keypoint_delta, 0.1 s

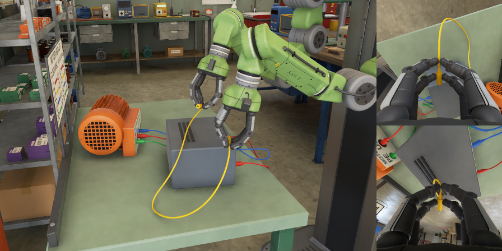R 39 339 1027, -32 92 -23, 91 23 -35, 0, tips 18 -5 148, 18 10 147, -18 13 146, -18 -11 146. L 102 371 819, -23 97 -3, -97 -23 8, 0, tips 19 8 147, 18 -9 147, -18 -12 146, -18 13 146. Base. Camera 558, 0 37 93, 100 1 0

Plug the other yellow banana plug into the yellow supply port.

R481489543493501520499503511t500511494i500483493m500488495r500511495 L511475514493497494483497505t500489495i500516493m500512495r500488495 B500500500
